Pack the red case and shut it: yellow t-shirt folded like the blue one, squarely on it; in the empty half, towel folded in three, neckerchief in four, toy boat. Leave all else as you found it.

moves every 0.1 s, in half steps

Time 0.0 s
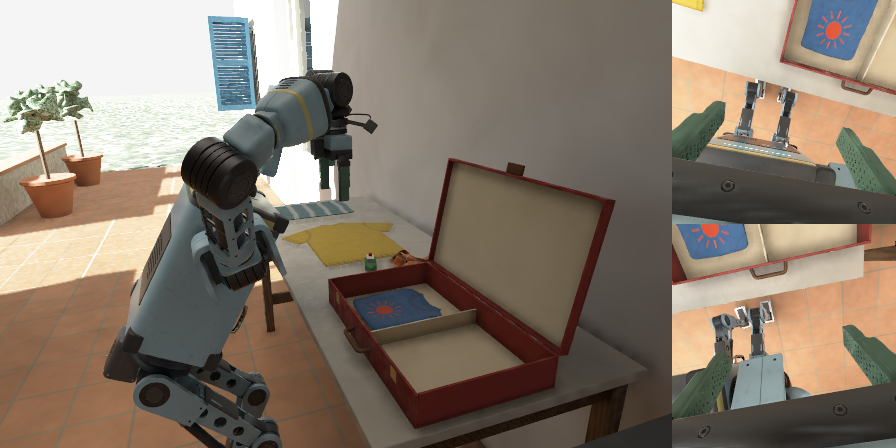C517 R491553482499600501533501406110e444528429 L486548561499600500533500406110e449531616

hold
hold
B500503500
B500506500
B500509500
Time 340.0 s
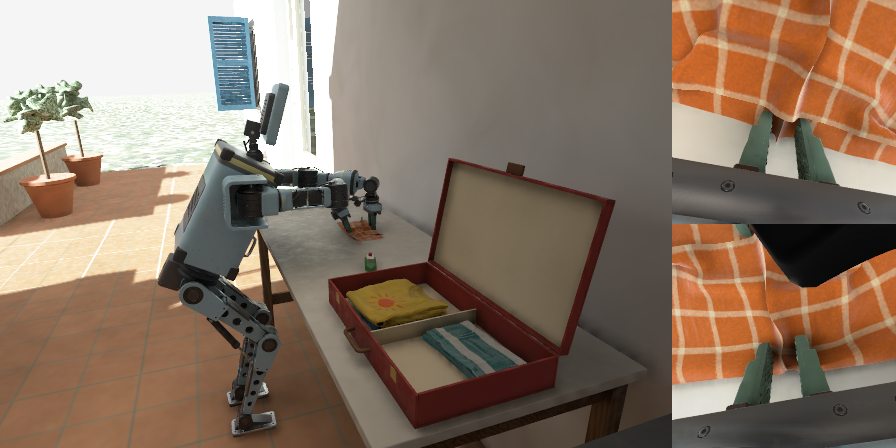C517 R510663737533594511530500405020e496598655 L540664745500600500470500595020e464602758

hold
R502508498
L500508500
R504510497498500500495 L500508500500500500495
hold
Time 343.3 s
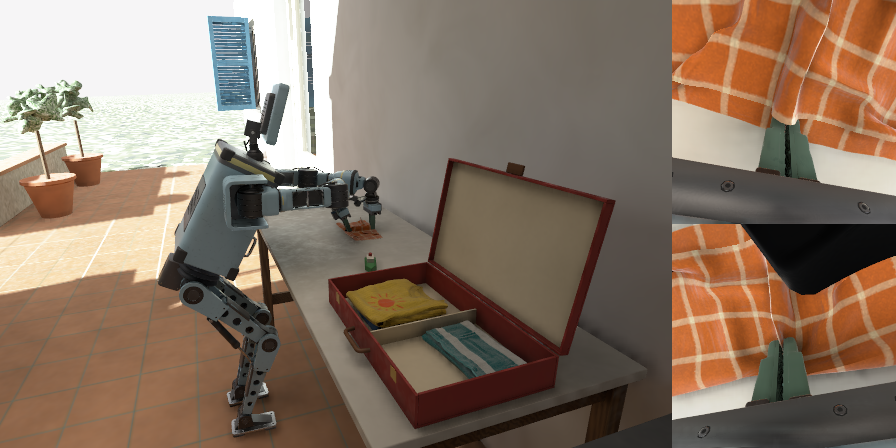C517 R511663737533594511530500404002e496598655 L540663745500600500470500595002e464602758

hold
hold
R500492500 L500492500
R500482500 L500482500
R500476500 L502476502
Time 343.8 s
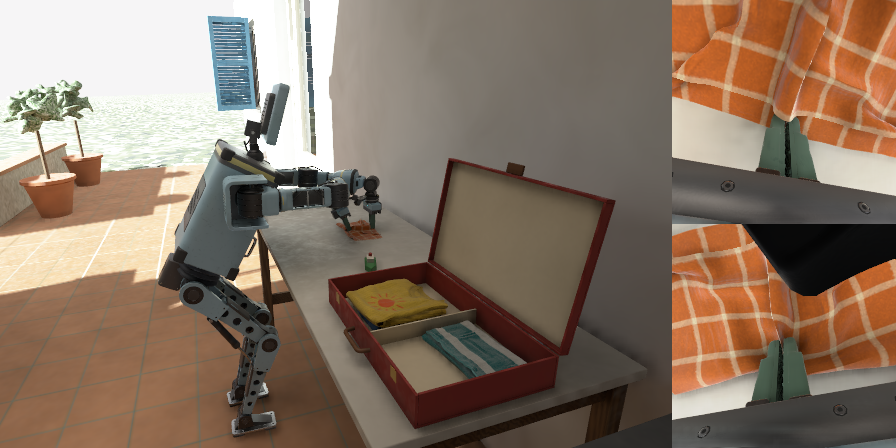C517 R511661737533594511530500405002e496597655 L540662745500600500470500595002e464601759

R500478498 L500478500
R500478498 L500478500
R500478500 L502478500
R500478500 L502478500
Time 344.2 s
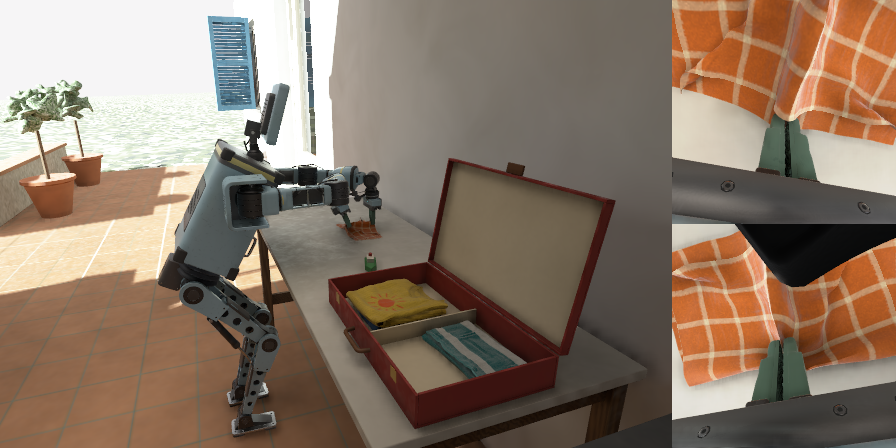C517 R511656736533594511530500405002e497594654 L540657745500600500470500595002e464598759

R500478500498500502500 L500478500
R500476500 L500478500
R498476500 L500478500
R498478500 L500476500
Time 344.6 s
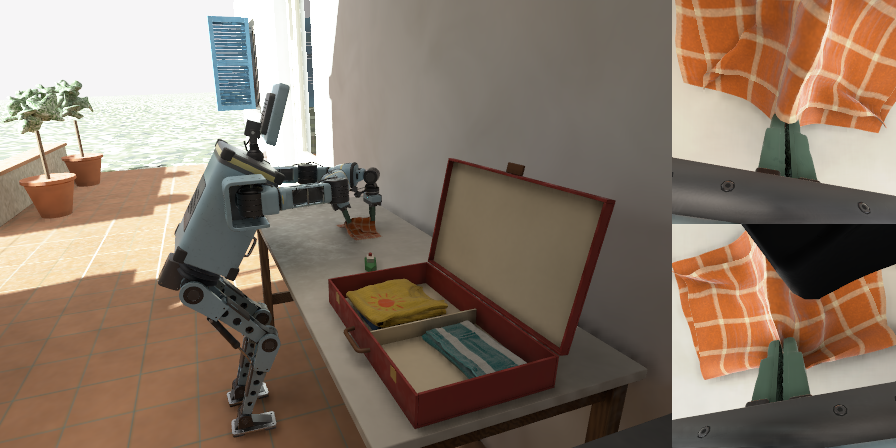C517 R511651736533594510530500405002e497592654 L540652745500600500470500595002e464596760

R500478500 L500476500
R500478500e500480498 L500478500
R500480500 L500480502
R500488500 L500488502
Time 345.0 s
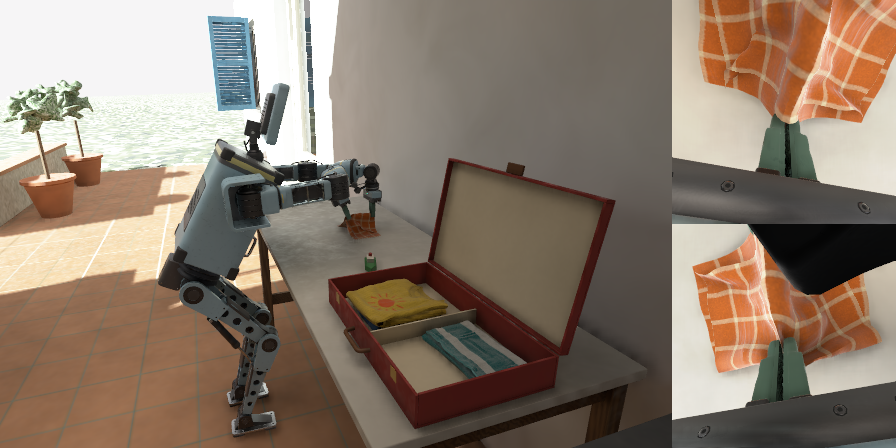C517 R511646737533594510530500405002e497589654 L540647745500600500470500595002e464594760

L500496500
hold
hold
R500488500 L500490500
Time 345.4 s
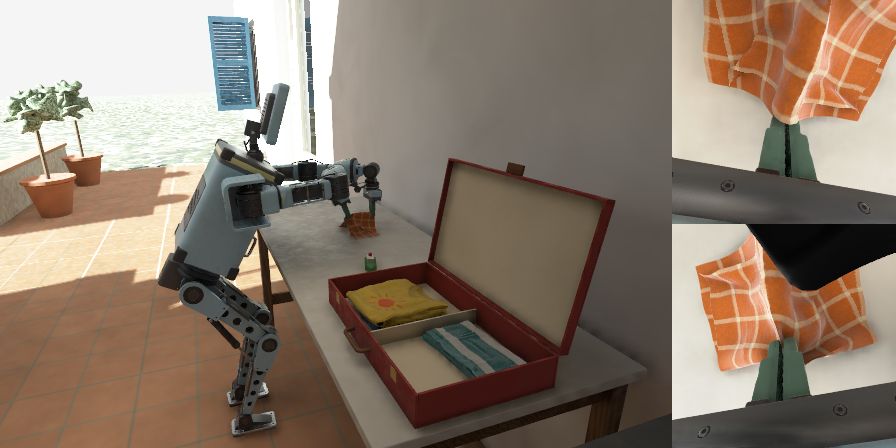C517 R511646736533594510530500405002e497588654 L540647745500600500470500595002e464593760

R500478500 L500478500
R500472498 L500472500
R498472498 L500474500
R500472500 L500474500
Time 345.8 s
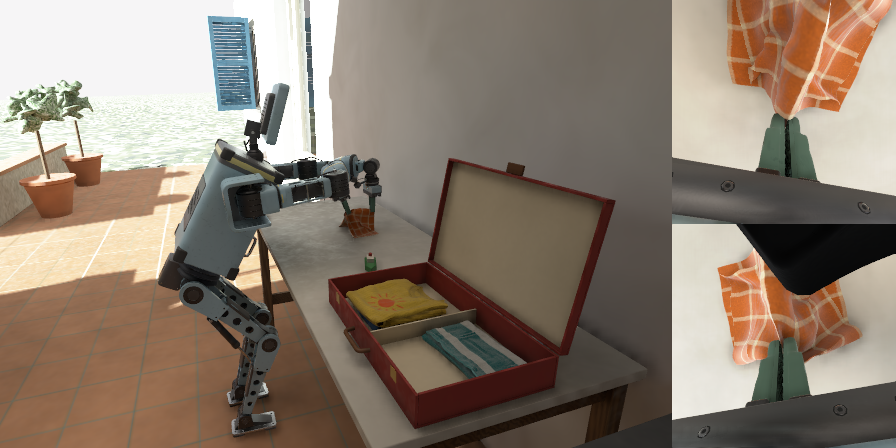C517 R511640736533594510530500405002e497586654 L540641745500600500470500595002e464591760

R500474500 L500472500
R500474500 L500474500
R500474500 L500474500
R500474500 L500474500
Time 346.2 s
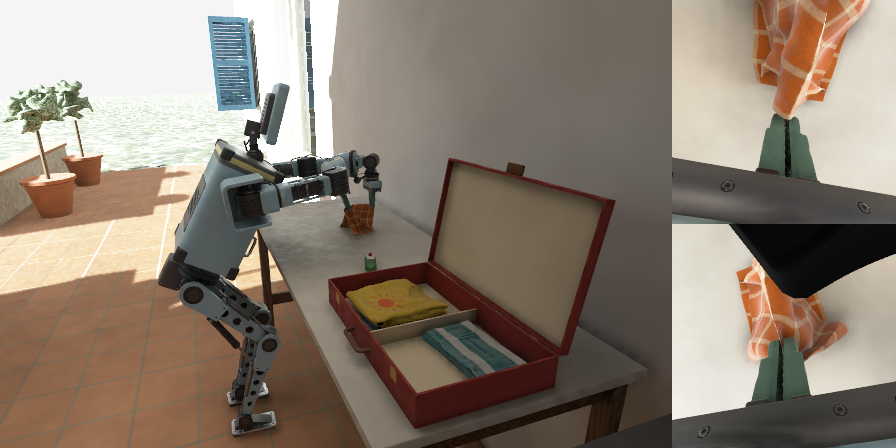C517 R511634736533594510530500405002e496583654 L540635745500600500470500595002e464588760

R498474500 L500472500
R498474500 L500474498
R500472500 L500474498
R500472500 L500474500
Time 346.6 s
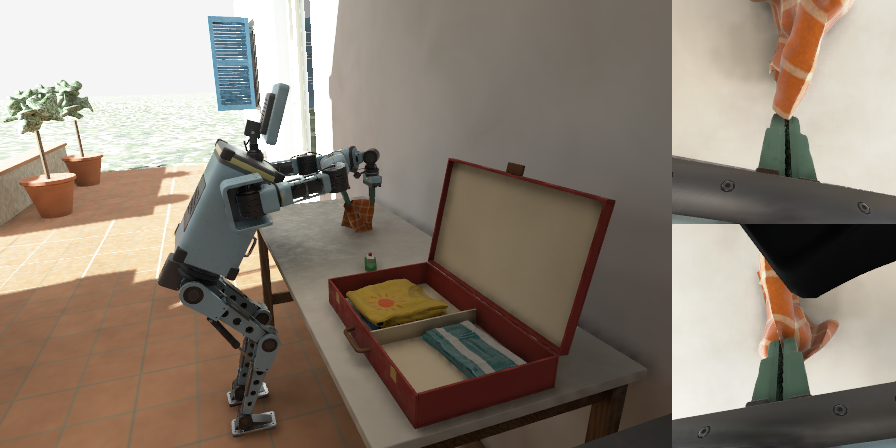C517 R511628736533594510530500405002e496581654 L540629745500600500470500595002e464585759

R500474500e498480498 L500474500
R498474500 L498474500
R496472499 L496472499
R494474499 L494472499
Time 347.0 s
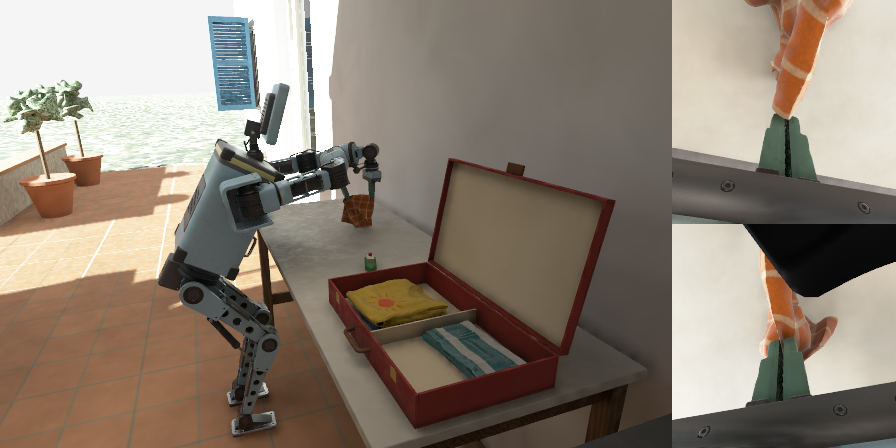C517 R510623736533594510530500405002e495577654 L539624744500600500470500595002e464582758

R493474497 L494474499
R493472497 L494474499
R496474499 L496474499e500480498
R496484499 L498484498e500482498
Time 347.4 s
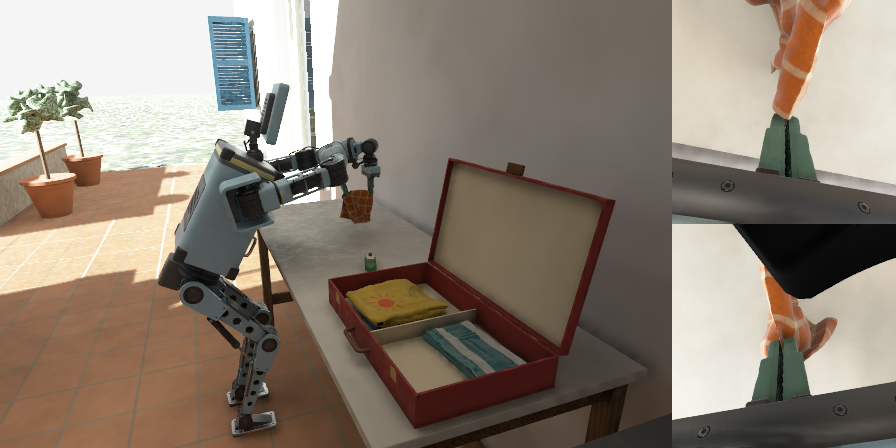C517 R509617736533594510530500405002e495574654 L538618744500600500470500595002e464579759

hold
R500502500 L500502500
hold
hold
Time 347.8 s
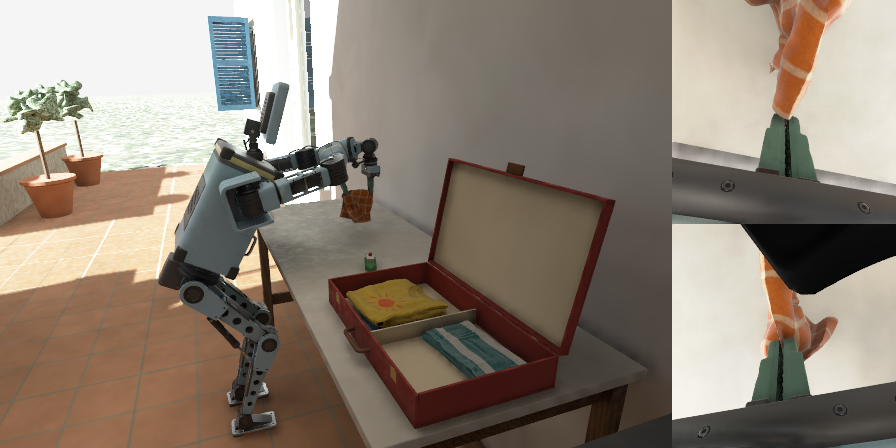C517 R509617736533594510530500405002e495573654 L538618744500600500470500595002e464578759

hold
L500500500
hold
hold
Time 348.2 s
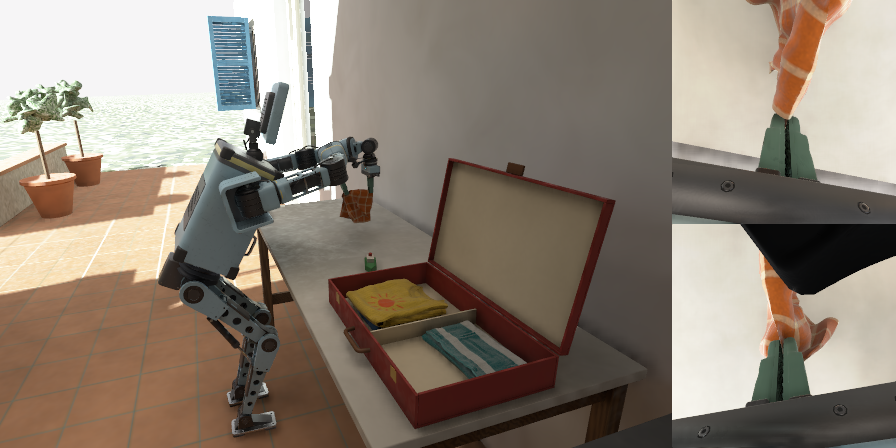C517 R509617736533594510530500405002e495573654 L538618744500600500470500595002e464578759

hold
hold
hold
hold
hold
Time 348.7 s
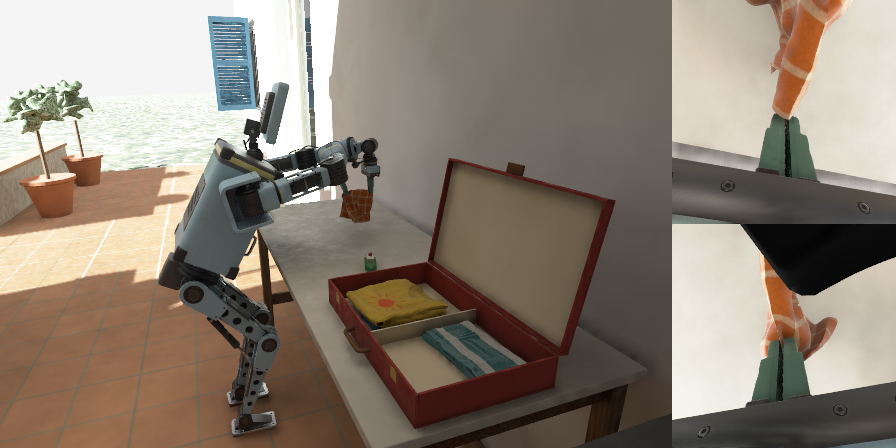C517 R509617736533594510530500405002e495573654 L538618744500600500470500595002e464578759

R495498493502496502500 L492498499502496502500
R491496483502490502500 L486496498502490502500
R489496480502488502500 L481494497502488502500
R485496482503488504500 L479494497502488502500
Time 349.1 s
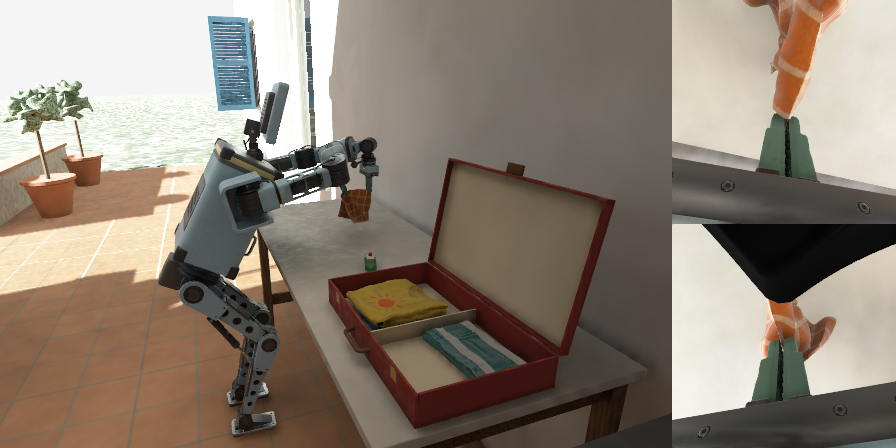C517 R507616733531594513535501406002e497573649 L535617744499600501465499594002e463578762

R483494482503486504500 L479496495503486504500
R485494480503486504500 L479496495503486504500
R484494478503486504500 L478494491503486504500
R484494478503484504500 L476492492502484502500
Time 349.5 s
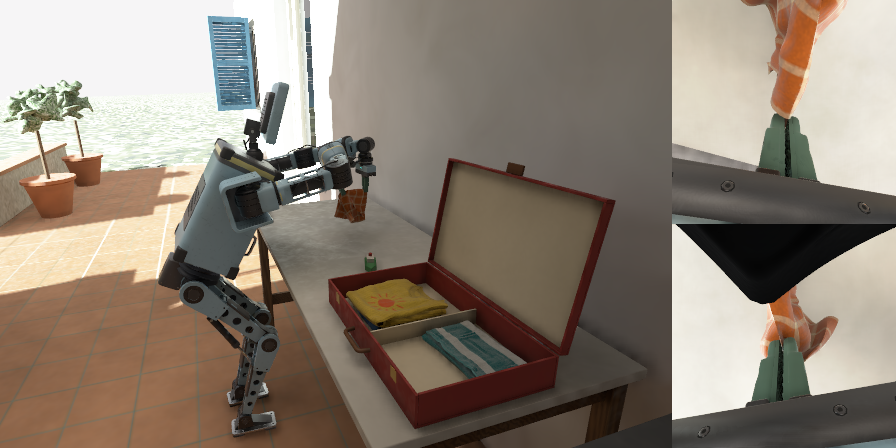C517 R504615729527594518545504411002e499574643 L531616742497600503456496590002e462578766

R482494479503484504500 L475492494500484502500
R482494479501484504500 L473494494501484504500
R482494479501482504500 L472494492503482506500e496494513
R482494477503482504500e505506483 L474492490503482504500e492484511
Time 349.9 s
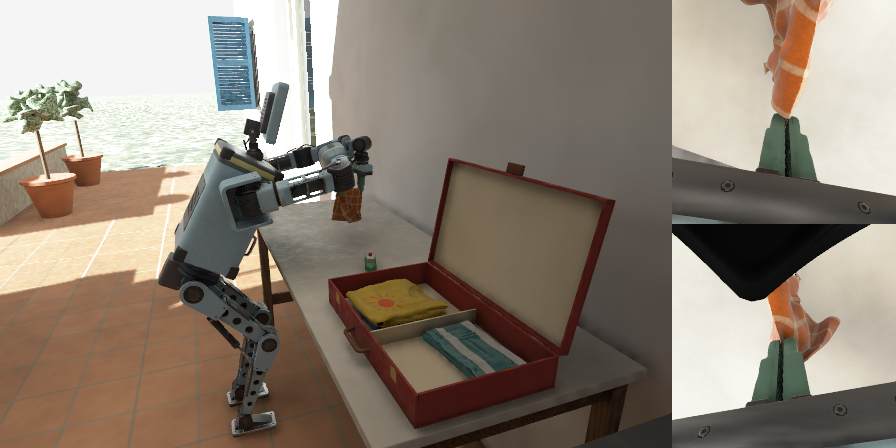C517 R500614724523595523555507417002e501575637 L525615741494600504445493583002e460578769

R482494475503482504500e506502465 L472490488503482504500e488474514
R482492475503482504500 L470490491503482504500e488476514
R482490475503480506500 L468490491503480506500e489474510
R480494475501480506500 L466494491501480506500e492480511
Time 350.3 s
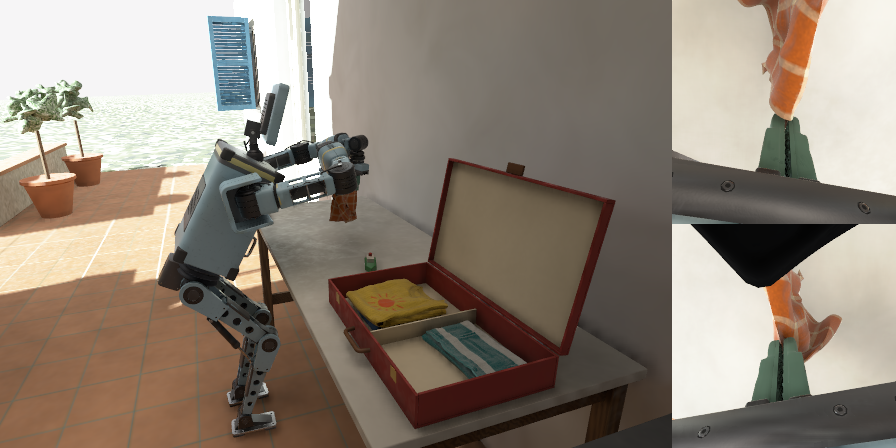C517 R496612719516595528566510426002e502576629 L519613739491599506434490575002e458572772

R482492475501480506500 L468492489501480506500e488480512
R482492475503480506500 L466492489501480506500e489478510
R480492475503478506500 L466490487501478506500e486480512
R479494473501478506500 L464490488501478504500
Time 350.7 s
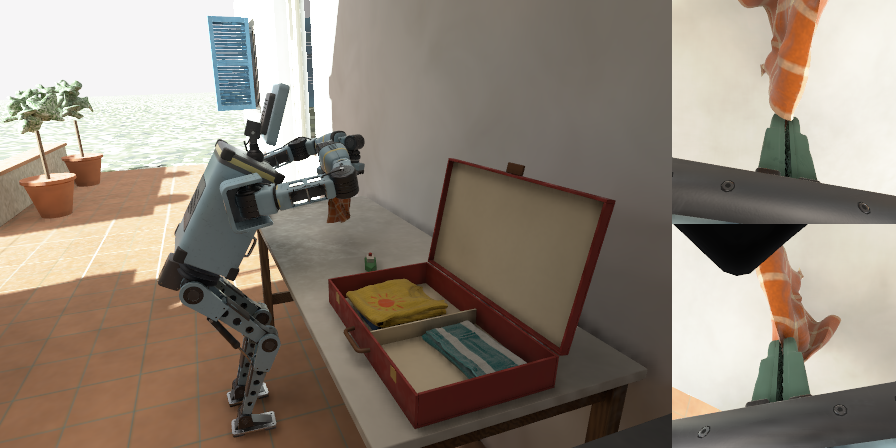C517 R492611713508595531576514437002e503578623 L511611736486599505424486563002e455568775

R482492475501480506500 L464490488503480506500
R482492475501480506500 L464492488501480506500e489484510
R482492475501478506500 L463492486501478506500e485472508
R482492475501478506500 L463490486501478506500e485476508
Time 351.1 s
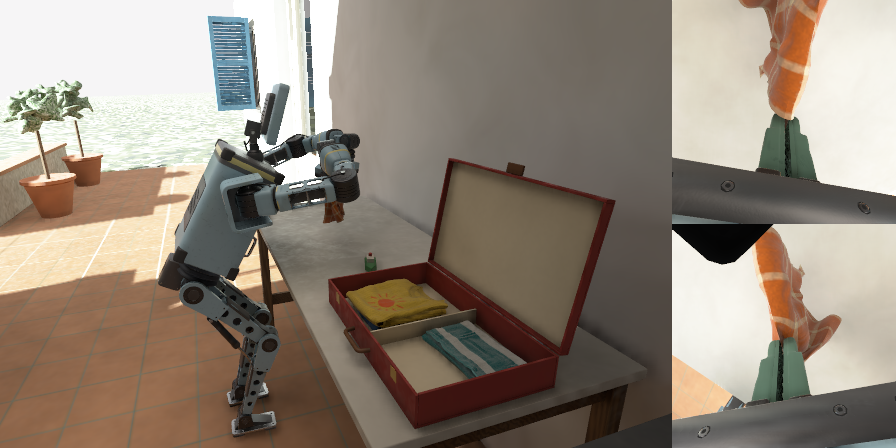C517 R488609707499594533585518450002e504579617 L503609733482598503415483550002e452564778

R480492475501478506500 L461490486501478506500e487484510
R482492475499478506500 L461492486499478506500
R482492477499478504500 L461490486499478506500
R482492477499478504500 L463492484499478506500
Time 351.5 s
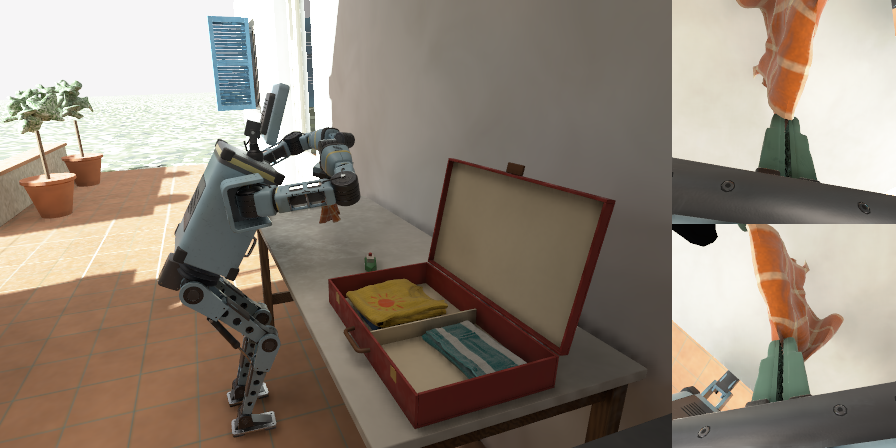C517 R484607702490594532591522464002e504581613 L495607730477597500409479536002e450562780

R482492477499478506500 L463492484499478506500
R482492477499478506500 L461490484499478506500
R482492479499478506500 L461490484499480506500
R485492480499480506500 L463492484499480506500e487484508
